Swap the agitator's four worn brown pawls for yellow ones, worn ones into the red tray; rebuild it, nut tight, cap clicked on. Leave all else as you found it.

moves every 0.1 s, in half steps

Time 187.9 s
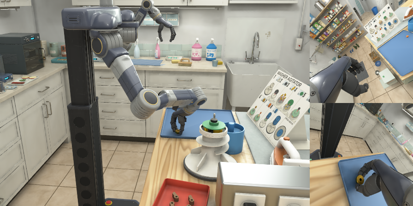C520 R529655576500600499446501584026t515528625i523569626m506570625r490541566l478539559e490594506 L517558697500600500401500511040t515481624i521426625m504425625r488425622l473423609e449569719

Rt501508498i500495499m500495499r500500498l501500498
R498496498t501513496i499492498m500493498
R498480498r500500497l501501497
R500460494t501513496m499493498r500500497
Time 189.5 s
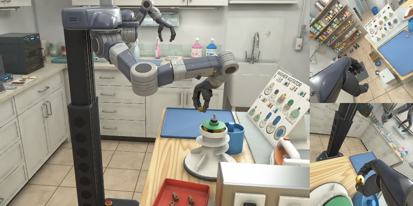C520 R549603523500600500456500590023t515529624i523567625m506568625r490542556l478542551e491563484 L517558696500600500401500511040t515481624i521426625m504425625r488425622l473423609e449569719

R532432407500504500500e520422493
R531442415500506500500e524432503
R525464429e522448509
R520488445498502500500
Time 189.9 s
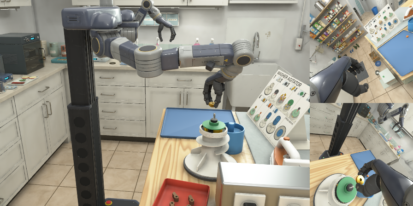C520 R556593505500600501458499591023t515529624i523567625m506568625r490543556l478542551e495548484 L517558696500600500401500511040t515481624i521426625m504425625r488425622l473423609e449569719

R509510468498502500500
R501520486
R498516496
hold
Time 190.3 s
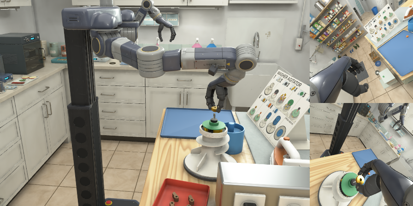C520 R557596502500600500459500591023t515529624i523567625m506568625r490543556l478542551e497549485 L517558696500600500401500511040t515481624i521426625m504425625r488425622l473423609e449569719

hold
hold
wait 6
R496498502
hold
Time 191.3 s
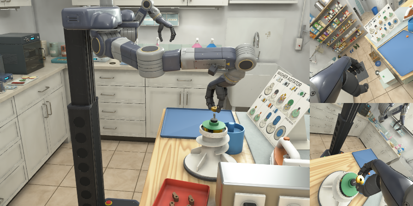C520 R557596502500600500459500591023t515529624i523567625m506568625r490543556l478542551e496549485 L517558696500600500401500511040t515481624i521426625m504425625r488425622l473423609e449569719

hold
hold
R496504500
R496508500
R496508498
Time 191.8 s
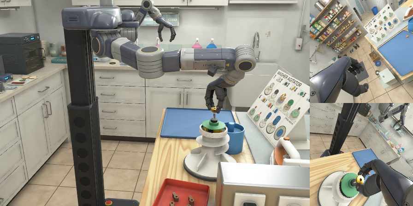C520 R556597502500600500459500591023t515529624i523567625m506568625r490543556l478542551e496550485 L517558696500600500401500511040t515481624i521426625m504425625r488425622l473423609e449569719

R496508498
R496508500
R498506500
R498504500
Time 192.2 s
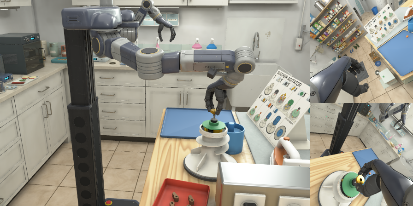C520 R556599502500600500459500591023t515529624i523567625m506567625r490543556l478542551e496550485 L517558696500600500401500511040t515481624i521426625m504425625r488425622l473423609e449569719

hold
hold
hold
R496506500t502514496i499493498m501493497
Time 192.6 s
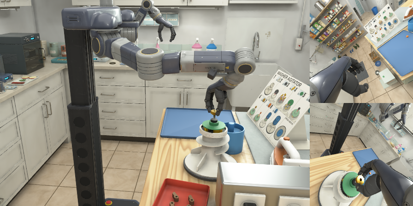C520 R556599502500600500459500591023t515529624i523567625m506567625r490543556l478542551e496551485 L517558696500600500401500511040t515481624i521426625m504425625r488425622l473423609e449569719

R496514500t502515495i499492498
R496516502t502516495m500492497
R498512502500504500500
R498506500500526500500
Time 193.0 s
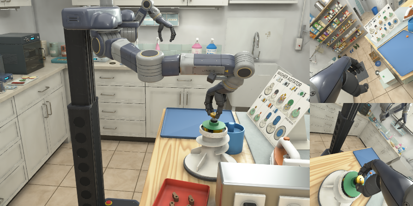C520 R556602502500600500460500592023t515529624i523566625m506567625r490543556l478542551e496552485 L517558696500600500401500511040t515481624i521426625m504425625r488425622l473423609e449569719

R498502500500552498500e457510470
R498500500500576498500
R498500500500594500500
R498500500500602500500e400520462
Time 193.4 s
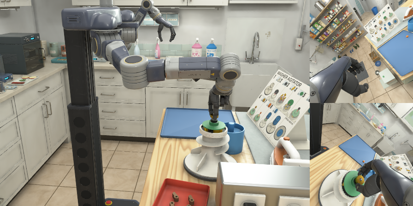C520 R556603502500600499513501599022t515529624i523566625m506567625r490543556l478542551e481557477 L517558696500600500401500511040t515481624i521426625m504425625r488425622l473423609e449569719

R498500500500602498500
R498500500500600498500
R498500500502600498500e425490483
R498500500502592498500
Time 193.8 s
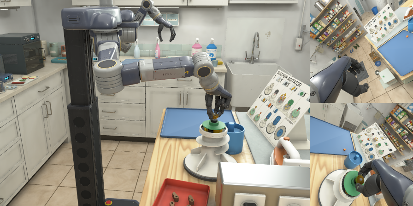C520 R556603502500600500578500562022t515529624i523566625m506567625r490543556l478542551e462557472 L517558696500600500401500510040t515481624i521426625m504425625r488425622l473423609e449569719

R498500500500584500500
R498500500500580500500e486488497
R498500500500580500500e502512502
R498500500500582500500
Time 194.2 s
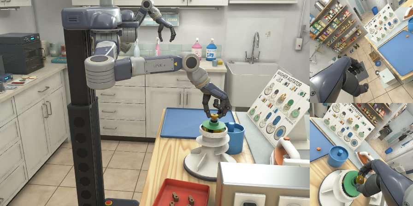C520 R556603503500600500600500505022t515529624i523566625m506567625r490543556l478542551e458555471 L517558697500600500401500511040t515481624i521426625m504425625r488425622l473423609e449569719

R498500500500588500500
R498500498500592500500
R498500498500596500500
R498498498500600500500t502515496m500493498e595504528
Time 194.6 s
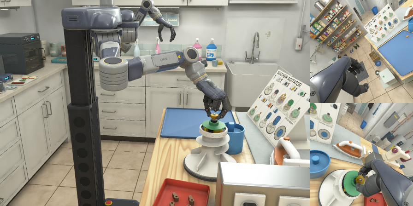C520 R556603503500600500580500441022t515529624i523566625m506567625r490543556l478542551e470556473 L517558697500600500401500511040t515481624i521426625m504425625r488425622l473423609e449569719

R498500498498592500500t501507498i499496499m500497499
R498498498498576500500t499500500i500501500m500501500
R496498498500550500500t500499500i500502500m500502500e549502524
Rt500498500i500503500m500503500
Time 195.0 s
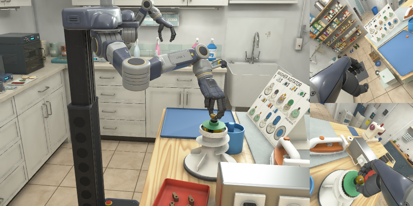C520 R557603503500600500536500407026t514527624i523568625m506569625r490543556l478542551e485558479 L517558697500600500401500511040t515481624i521426625m504425625r488425622l473423609e449569719

R496500498500488500500t501497500i500504500m500504500
R496500500500458500500t500497500m500502500
R496500498500432502500t500496500i500501500r500499501l500499501e437490471
R496500498500410502500i500501500r500499502
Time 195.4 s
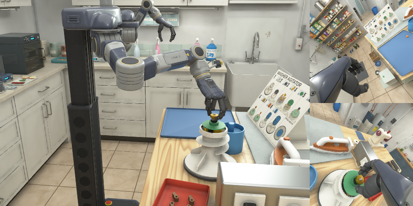C520 R556603503500600500560500420032t515524624i523571625m506572625r490543556l478541551e478556476 L517558697500600500401500511040t515481624i521426625m504425625r488425622l473423609e449569719

R496500498502402500500m500501500r500498506l500498505e407496472
R496500498502400498500r500499504l501499504e415490479
R498498500502406498500t500499500l501498504e433478485
R500498500502416498500r500498503l501499504
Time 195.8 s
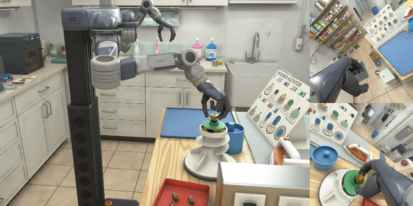C520 R556603503499600500598501481035t515522624i523572625m506572625r490541561l479539555e460553471 L517558696500600500401500510040t515481624i521426625m504425625r488425622l473423609e449569719

R500498498502422498500r500498503l500500504
R500498498502422498500r500499503
R498498498502422498500r500500502
R498500500500418500500
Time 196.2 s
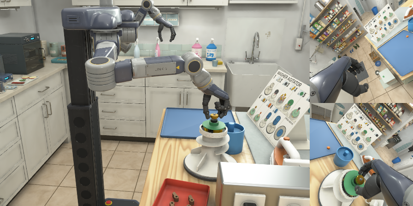C520 R556603502500600500592500539035t514522624i523572625m506572625r490539564l478539559e458557471 L517558696500600500401500511040t515481624i521426625m504425625r488425622l473423609e449569719

R498500498500410500500r500501501e550514510
R500500500500404500500r500501501
R500498500500400498500
R500498502500398500500e595484528
